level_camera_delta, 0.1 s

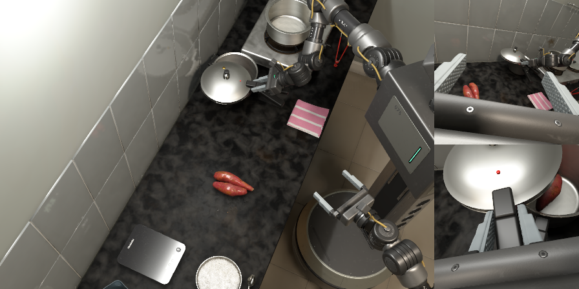R 192 1649 1211, -77 61 16, 20 0 98, 32. L 377 1354 620, -60 11 80, 80 -5 60, 110. Camera 2666, 2 87 49, 100 -2 0

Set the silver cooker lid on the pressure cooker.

R512497549500493500468 L501500500500500500500
